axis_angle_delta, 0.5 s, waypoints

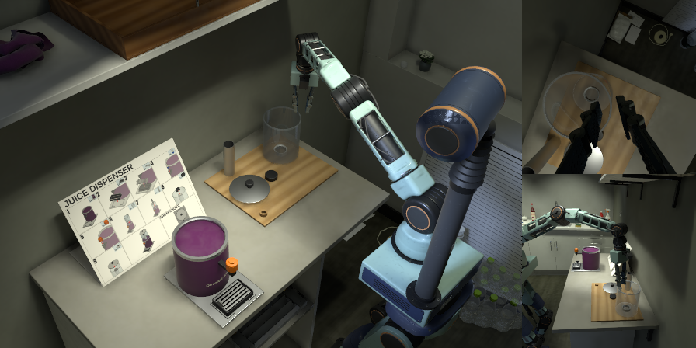R 684 -215 1041, 10 -10 -99, -76 -65 -1, 28. Base. Camera -401 1051 2245, 52 -52 -68, -69 -72 2

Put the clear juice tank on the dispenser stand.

position: 0.4 -0.4 -6.8; rotation: -0.04 0.49 -0.87 1.1
base: 0.0 0.0 0.0
